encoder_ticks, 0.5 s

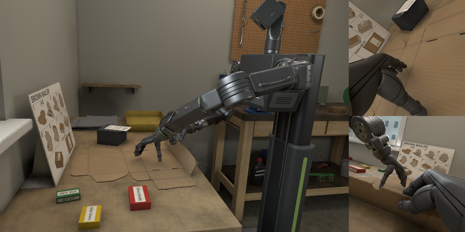R joints -6 36 -32 119 -2 -18 59, 440 -72 852, 38 61 -70, 85 8 53, 1, tips 13 31 105, 18 45 106, 3 44 106, -11 43 102, -23 43 92. L joints 83 24 -117 86 44 -28 59, 572 19 824, 6 -5 -100, -79 60 -8, 81, tips 14 9 104, 18 -89 104, 3 -90 105, -11 -90 102, -24 -88 86. Torso joints 732. Base. Camera 716 1017 1221, -23 -95 -21, -97 22 5
1980,2463,1680,3403,2030,1844,2717,1,13,31,105,18,45,106,3,44,106,-11,43,102,-23,43,92,2993,2318,714,3024,2547,1732,2723,81,14,9,104,18,-89,104,3,-90,105,-11,-90,102,-24,-88,86,732,0,0,2048

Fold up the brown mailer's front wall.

1905,2362,1710,3439,1939,1790,2695,0,16,57,94,17,35,100,3,40,102,-10,39,100,-22,41,91,3009,2323,695,3022,2587,1742,2698,81,13,11,103,18,-89,104,3,-90,105,-11,-90,102,-24,-88,86,732,0,0,2048
